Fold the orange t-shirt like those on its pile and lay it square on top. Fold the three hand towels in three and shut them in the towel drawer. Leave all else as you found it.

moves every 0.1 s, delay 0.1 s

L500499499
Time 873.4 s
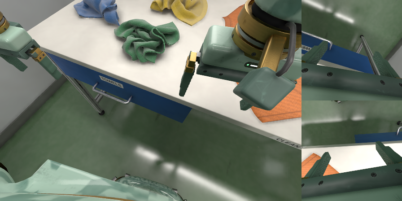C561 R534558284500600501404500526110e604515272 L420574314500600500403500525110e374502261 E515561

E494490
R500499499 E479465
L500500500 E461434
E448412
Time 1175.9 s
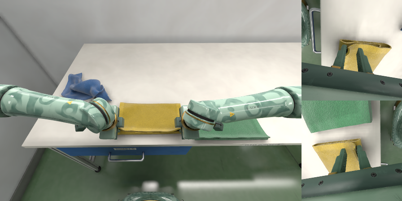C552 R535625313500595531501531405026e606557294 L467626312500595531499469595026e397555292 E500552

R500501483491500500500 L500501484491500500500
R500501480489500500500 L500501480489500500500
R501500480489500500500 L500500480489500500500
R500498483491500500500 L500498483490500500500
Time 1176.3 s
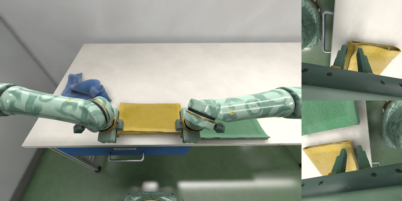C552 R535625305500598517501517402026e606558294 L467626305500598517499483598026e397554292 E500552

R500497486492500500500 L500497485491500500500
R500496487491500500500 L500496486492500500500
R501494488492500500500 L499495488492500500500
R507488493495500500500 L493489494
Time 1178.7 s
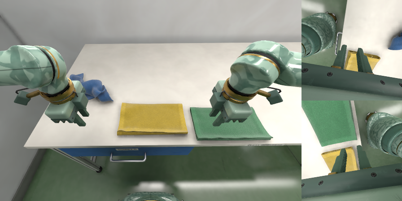C552 R556596305499600500501500400026e623539280 L446597304500600500499500600026e379534277 E500552

B508546500
B509553500
B509558500
B510563500
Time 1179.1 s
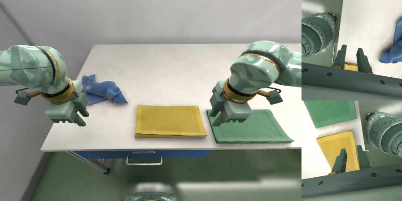C552 R556596305499600500501500400026e624539280 L446597304500600500499500600026e379534276 E500552

B511565500
B511565501
B510562501
B509556500
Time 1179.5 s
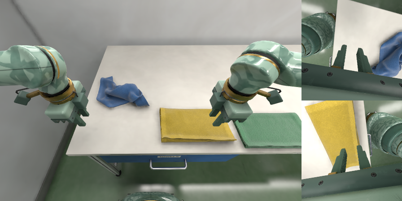C552 R556596305500600500501500400026e625539280 L446597304500600500499500600026e380534276 E500552

R502500499500500500500 B509551500
B507541500
R501500500 B505532500
B504521500
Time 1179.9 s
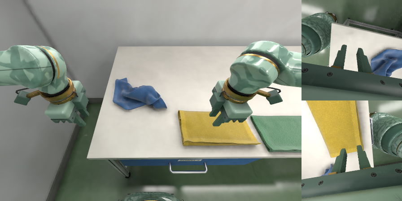C552 R556596305500600500501500400026e625539280 L446597304500600500499500600026e380534276 E500552

B502511500
hold
hold
hold
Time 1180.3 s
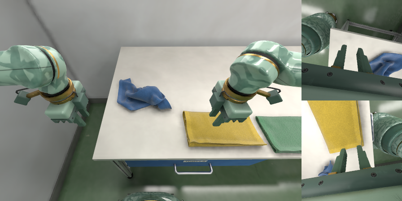C552 R556596305500600500501500400026e624539280 L446597304500600500499500600026e379534277 E500552

hold
hold
B500500504
B500500513
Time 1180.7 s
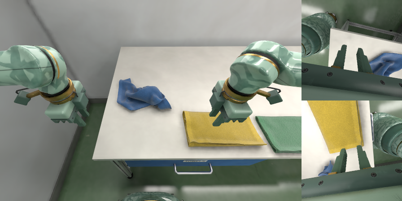C552 R556596305500600500501500400026e624539280 L446597304500600500499500600026e379534277 E500552

B500500525
B501500537
B501500547
B500500555
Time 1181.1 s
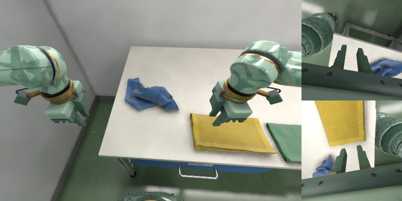C552 R556596305500600500501500400026e624539280 L446597304500600500499500600026e379534276 E500552

B500500565
B501500570
B501499575
B501499579
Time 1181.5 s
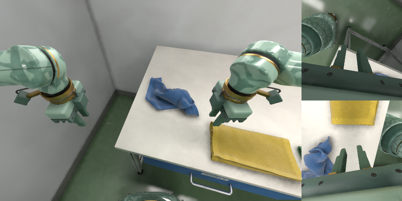C552 R556596305500600500501500400026e624539280 L446597304500600500499500600026e379534276 E500552

B501500582
B501500579
B501500577
B501500574
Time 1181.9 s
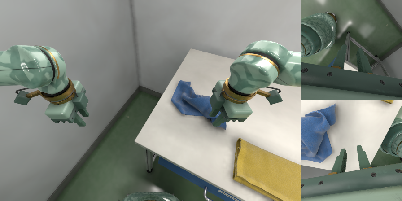C552 R556596305500600500501500400026e624539280 L446597304500600500499500600026e379534276 E500552

B501500567
B501500561
B501500553
B500500542
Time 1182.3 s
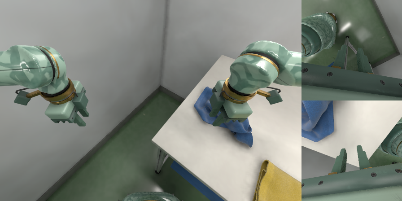C552 R556596305500600500501500400026e624539280 L446597304500600500499500600026e379534277 E500552

B500500532
B500500520
hold
hold
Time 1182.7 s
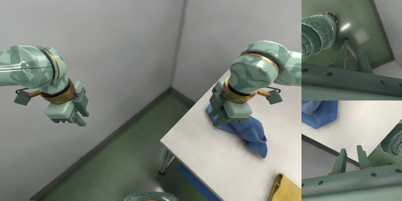C552 R556596305500600500501500400026e624539280 L446597304500600500499500600026e379534276 E500552

hold
hold
hold
R510501512500502500505
R520502524499503500500
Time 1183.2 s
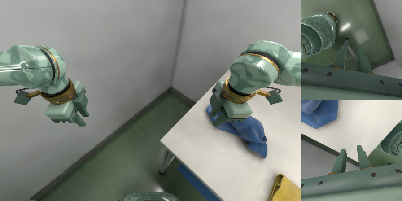C552 R556596305500600500501500400026e624539280 L446597304500600500499500600026e379534277 E500552

R525502530498504500500
R525502530499504500497
R525502530499504500500
R524502530499504500500
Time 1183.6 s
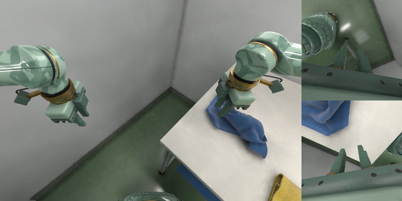C552 R567597318500600498495498400028e626539277 L446597304500600500499500600026e379534277 E500552

R524502530500504500500
R524502530500504500500
R524502530499504500500
R524502530499504500500
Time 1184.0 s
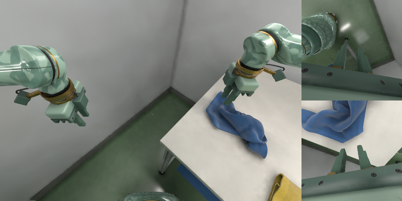C552 R577599331499600496489496401028e625539279 L446597304500600500499500600026e379534277 E500552

R525503531500504500500
R524503530500504500500
R524502530499504500500
R524502530499504499500
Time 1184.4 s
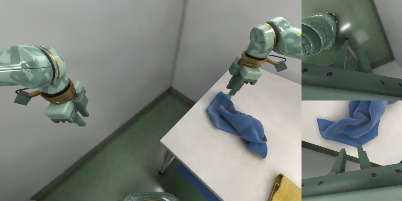C552 R588600344498600494483494402028e621540284 L446597304500600500499500600026e379534277 E500552

R524502530500504499500
R524502531500504500500
R524502531499504500500
R522505528499504499500
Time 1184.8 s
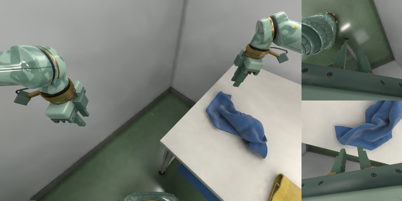C552 R598601356497600492477491403028e612540292 L446597304500600500499500600026e379534277 E500552

R514518518
R505533507
R500540501
R499538500501500500500
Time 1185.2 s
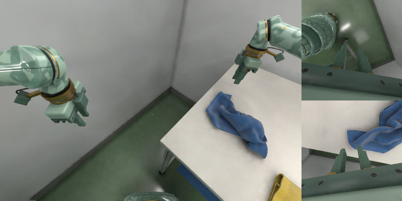C552 R603611363498600491474490404028e606547296 L446597304500600500499500600026e379534277 E500552

R499523500
hold
hold
hold
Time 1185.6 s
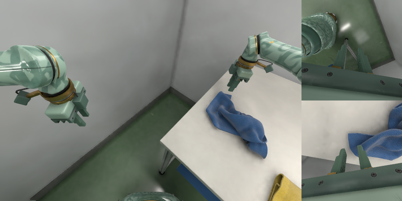C552 R603619363498600491474491404028e605550296 L446597304500600500499500600026e379534277 E500552

R500500500
hold
R501503498500502500504
R502507497501505500500
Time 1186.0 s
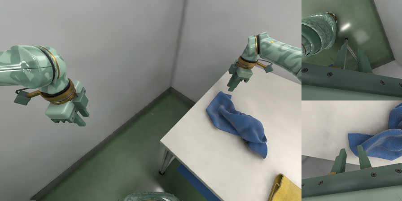C552 R603619363498600491473491404031e605550296 L446597304500600500499500600026e379534277 E500552

R503512495501508500500
R504516494501510500500
R504516494501510500500
R503514495501509500500
